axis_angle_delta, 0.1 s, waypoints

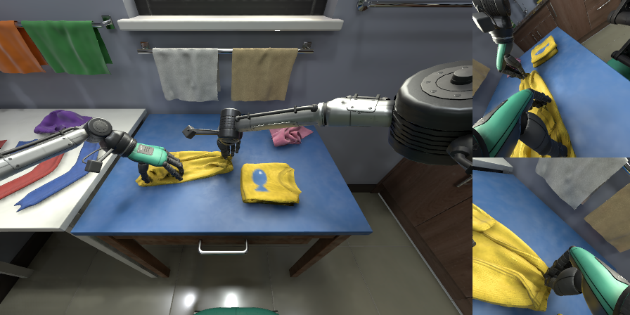R 615 39 790, 0 0 -100, 100 9 0, 0, tips 14 41 125, 21 49 125, 4 49 125, -12 47 122, -28 49 110. L 526 242 767, -1 0 -100, -15 99 0, 91, tips 14 4 124, 21 -102 125, 4 -102 125, -12 -103 122, -28 -102 104. Base. Head 0 33. Camera 182 0 1217, 70 0 -71, 0 -100 0

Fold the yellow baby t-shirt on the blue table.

right position: -0.7 0.1 0.9; rotation: -0.09 0.34 0.93 0.8; thumb: 0.7 3.8 -2.1; index: -0.2 -2.2 -1.1; middle: 0.1 -1.0 -0.5; ring: 0.0 0.0 0.0; little: 0.0 0.0 0.0
left position: -0.5 0.0 -0.2; rotation: 0.54 0.81 0.23 0.2; gripper: 9.0; thumb: 0.1 -0.1 0.1; index: 0.0 0.0 0.0; middle: 0.0 0.3 0.0; ring: 0.0 0.0 0.0; little: 0.0 0.0 0.0
base: 0.0 0.0 0.0
head: -0.3 0.0
